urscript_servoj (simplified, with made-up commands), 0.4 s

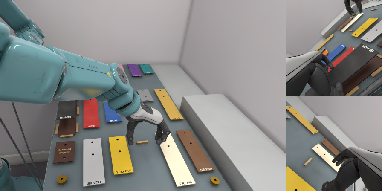R joints 85 41 -112 90 40 -46 78, 560 -228 105, 0 0 -100, 100 0 0, 64, tips 15 7 125, 21 87 126, 4 87 125. L joints 30 25 -75 123 -5 -95 78, 335 51 78, 1 -3 -100, -100 -1 -1, 31, tips 16 -15 111, 16 -78 112, 7 -44 63. Torso joints 385. Base. Camera 413 -629 512, 26 81 -52, 97 -24 10
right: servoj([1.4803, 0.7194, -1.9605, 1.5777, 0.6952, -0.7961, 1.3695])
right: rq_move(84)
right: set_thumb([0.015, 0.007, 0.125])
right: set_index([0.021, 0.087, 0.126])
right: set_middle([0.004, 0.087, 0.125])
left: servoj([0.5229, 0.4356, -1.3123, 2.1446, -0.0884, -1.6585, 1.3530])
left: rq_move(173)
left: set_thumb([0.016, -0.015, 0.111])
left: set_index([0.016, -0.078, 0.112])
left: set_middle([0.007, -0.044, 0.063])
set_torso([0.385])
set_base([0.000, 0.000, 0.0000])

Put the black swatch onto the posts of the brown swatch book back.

right: rq_move(83)
right: set_middle([0.004, 0.086, 0.125])
left: servoj([0.5354, 0.4402, -1.3312, 2.1368, -0.0837, -1.6504, 1.3716])
left: rq_move(213)
left: set_thumb([0.016, -0.020, 0.110])
left: set_index([0.016, -0.073, 0.111])
left: set_middle([0.007, -0.045, 0.064])
